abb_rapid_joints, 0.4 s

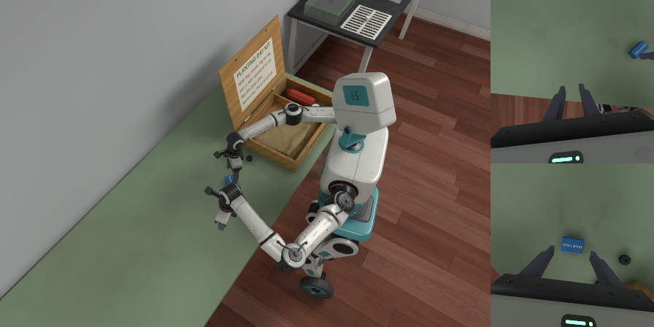R joints 88 -11 -91 43 -92 83 16, 562 76 89, 6 5 -100, 60 -80 0, 90. L joints 113 70 -96 98 -84 97 29, 467 406 241, 15 1 -99, 1 -100 -1, 34. Torso joints 349. Base. Camera 148 1015 1621, 20 -54 -81, -94 -35 0
T_ROB_R: MoveAbsJ [87.5,-10.6,-91.3,42.6,-92.1,83.3,16.3], vmax, fine, tool0;
T_ROB_R: g_MoveTo 90.0;
T_ROB_L: MoveAbsJ [113.3,70.2,-96.4,98.1,-84.4,96.9,28.5], vmax, fine, tool0;
T_ROB_L: g_MoveTo 34.3;
Set_torso [349.1];
Set_base [0.0,0.0,0.0];

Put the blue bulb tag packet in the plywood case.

T_ROB_R: MoveAbsJ [83.7,-12.0,-93.0,39.9,-94.0,78.5,15.1], vmax, fine, tool0;
Set_base [0.0,-0.1,0.0];
